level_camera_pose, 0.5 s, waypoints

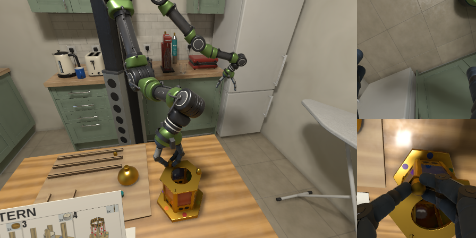R -29 463 430, 1 100 0, 93 -1 38, 9, tips 0 -14 144, 12 12 146, -12 13 146. L 395 531 1305, 0 100 0, -95 0 31, 126, tips 0 75 145, 12 -74 147, -12 -74 147. Base. Camera 1484, 1 54 84, 100 -1 0
R493616358501600500593499538009t500500500i500500500m500500500 L599633576500600500405500531126t500500500i500500500m500500500 B500500500

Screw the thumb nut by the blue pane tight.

R493616358500600500598500520017t500496500i500503500m500504500
